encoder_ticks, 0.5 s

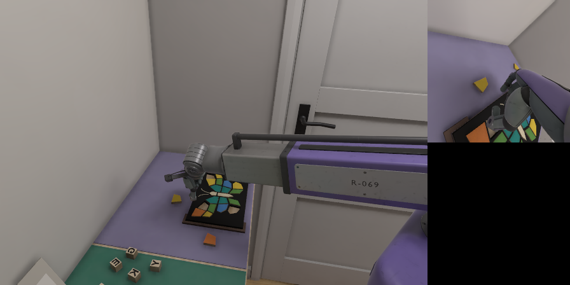R joints -20 76 129 -33 -55 55, 706 157 50, -5 -7 -100, 92 -38 -2, 18, tips 16 22 105, 17 73 105, 6 36 86, -9 31 78, -18 32 70. Torso joints 701. Base. Camera 93 599 650, 66 -59 -47, -65 -76 2
1824,2916,129,1675,1420,2669,18,16,22,105,17,73,105,6,36,86,-9,31,78,-18,32,70,701,0,0,2048

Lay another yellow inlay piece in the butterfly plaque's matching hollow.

1910,2909,137,2086,1587,1961,19,17,21,105,17,74,106,6,36,87,-9,31,78,-18,32,71,701,0,0,2048
